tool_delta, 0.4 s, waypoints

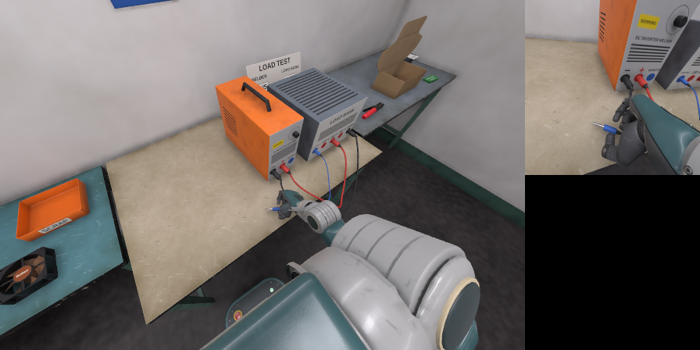R 59 628 287, -44 90 -2, -5 0 100, 12, tips 17 28 106, 17 66 108, 7 43 74, -10 40 66, -21 39 60. Base. Head -32 55. Camera 678, 0 82 58, 100 0 0

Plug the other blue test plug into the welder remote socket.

R501502503500500500499t500500500i500500500m500500499r500500500l500500500 B500500500
